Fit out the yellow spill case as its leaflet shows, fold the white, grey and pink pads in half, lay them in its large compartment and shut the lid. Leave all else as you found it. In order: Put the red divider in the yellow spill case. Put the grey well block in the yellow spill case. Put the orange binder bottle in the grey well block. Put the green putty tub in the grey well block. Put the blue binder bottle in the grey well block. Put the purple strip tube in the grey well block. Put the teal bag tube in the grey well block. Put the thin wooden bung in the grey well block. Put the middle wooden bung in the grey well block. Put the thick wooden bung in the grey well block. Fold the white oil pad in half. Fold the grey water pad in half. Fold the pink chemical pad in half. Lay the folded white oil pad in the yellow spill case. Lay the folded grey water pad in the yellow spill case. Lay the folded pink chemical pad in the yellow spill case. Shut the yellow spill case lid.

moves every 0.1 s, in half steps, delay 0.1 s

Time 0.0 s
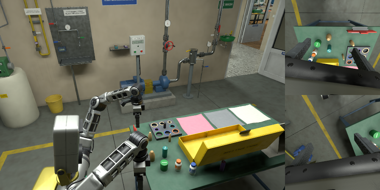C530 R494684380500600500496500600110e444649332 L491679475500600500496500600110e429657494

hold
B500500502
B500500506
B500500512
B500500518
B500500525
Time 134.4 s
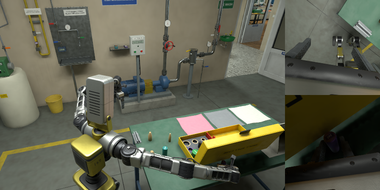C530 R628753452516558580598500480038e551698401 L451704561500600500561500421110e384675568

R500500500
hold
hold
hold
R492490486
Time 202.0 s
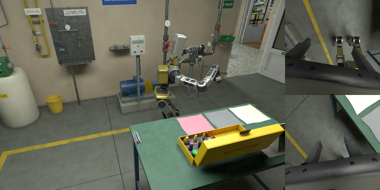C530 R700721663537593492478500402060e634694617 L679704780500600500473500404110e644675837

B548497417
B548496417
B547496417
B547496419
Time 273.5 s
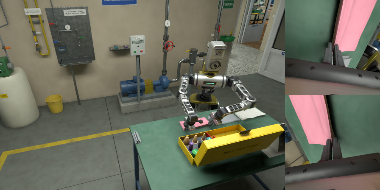C530 R592759552498588548523547415005e586701597 L644760565477588542477453585007e723708571

R502498499500500500500
L500496500
R501492493495500498500 L502492495495500498500
R502486487489500497500 L502486487489500497500
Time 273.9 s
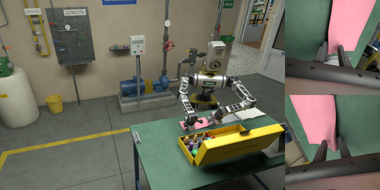C530 R592759551498588548523547415030e586701596 L645759565478588542477453586030e723708571

R503474485482500496500 L505474484484500495500
R503464485478500494500 L505464484478500494500
R501456490476500493500 L501456490476500493500
R501454497476500493500 L500454500476500493500
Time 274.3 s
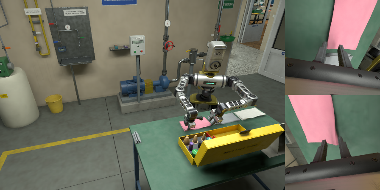C530 R592753548502593535524534409030e580697599 L645753562481594530476466591030e723703571

R500454504477500495500 L498454505477500495500
R499454507478500494500 L498454505477500495500
R499454510481500494500 L498454508482500496500
R497454511486500496500 L495454512486500496500
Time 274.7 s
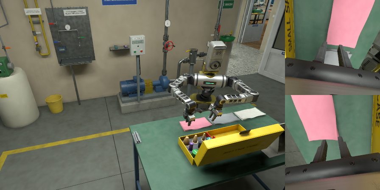C530 R592743549506598519525517405030e567691606 L645743563486598513475484595030e724694571

R496454514489500497500 L496456514488500495500
R496454514489500497500 L497456515487500498500
R497456515486500496500 L497456515487500498500
R496456514486500496500 L498456513489500497500
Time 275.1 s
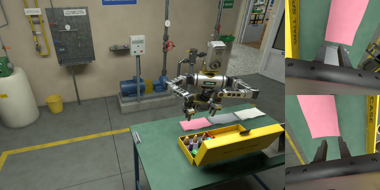C530 R591733552508599510526507404030e560687612 L644733566488599503474493596030e723687571

R497466511492500498500 L497464511491500496500
R499476507495500498500 L498476508494500497500
R500488504 L497488504497500499500
hold
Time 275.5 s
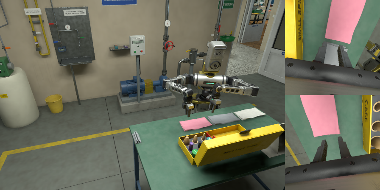C530 R591726554510599503526500403030e556684617 L644726568490599497474500597030e721682572

L500500500
hold
B500500501
B500500509
B500500522
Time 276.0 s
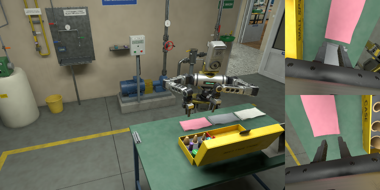C530 R591726554510599503526500403030e556684617 L644726568490599497474500596030e721681572

R504500498 B500500538
L504500498 B500500552
B500500563
R502500499 B500500569
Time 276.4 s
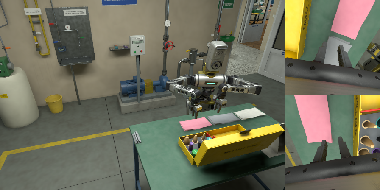C530 R606726545510599504538500407030e562684606 L657726566490599496462500592030e730681578

B500500572
B500500571
B500500566
B500500556
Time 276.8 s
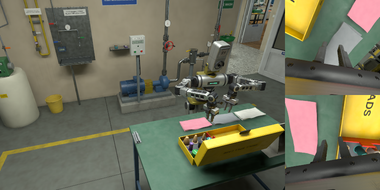C530 R634726536508599506556501417030e577684585 L679726566491599494443500582030e748681594

B500500544
L498500501 B500500530
R497500499 B500500515
R496500500 L497500499
